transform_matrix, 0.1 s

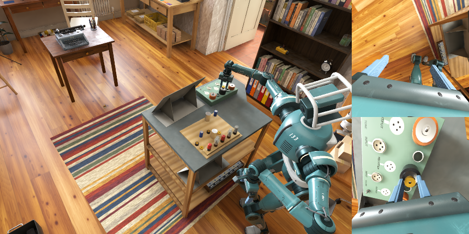R 328 -712 121, 0 0 -100, -93 37 0, 33. L 367 271 208, 0 0 -100, 0 -100 0, 110. Base. Camera 770 847 1282, -3 -71 -70, -100 -1 5
right matrix: -0.371 -0.929 0.003 0.328 -0.929 0.371 -0.001 -0.712 0.000 -0.003 -1.000 0.121; gripper: 0.033
left matrix: 1.000 -0.001 -0.003 0.367 -0.001 -1.000 0.005 0.271 -0.003 -0.005 -1.000 0.208; gripper: 0.110
base: 0.000 0.000 0.000

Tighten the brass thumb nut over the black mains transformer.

right matrix: 0.091 -0.996 -0.002 0.328 -0.996 -0.091 -0.007 -0.712 0.007 0.003 -1.000 0.121
left matrix: 1.000 -0.001 -0.004 0.367 -0.001 -1.000 0.005 0.271 -0.004 -0.005 -1.000 0.208
